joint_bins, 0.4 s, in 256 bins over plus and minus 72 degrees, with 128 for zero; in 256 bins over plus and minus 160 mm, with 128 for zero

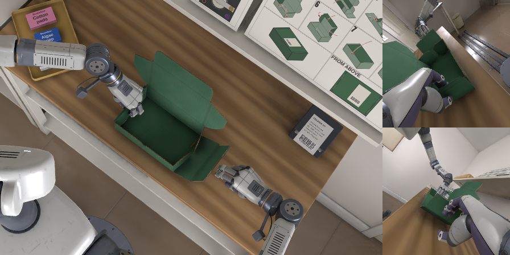R joints 28 53 -41 71 143 -79 -104, 481 -266 923, 3 67 -74, 3 74 67, 37, tips 15 21 124, 23 72 125, 7 73 125, -10 40 66, -21 39 59. L joints 60 45 -81 99 95 -51 -47, 483 101 906, 1 -3 -100, -3 100 -3, 4, tips 15 -36 123, 22 -55 123, 6 -56 123, -10 -44 55, -22 -42 51. Torso joints 776. Base. Camera 64 -320 2385, 31 15 -94, 60 -80 7

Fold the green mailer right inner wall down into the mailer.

128 125 126 141 125 141 135 97 128 128 128 128 128 128 128 128 128 128 128 128 128 128 128 128 128 128 128 128 128 128 0 128 128 128 128 128 128 128 128 128 128 128 128 128 128 128 128 128 128 128
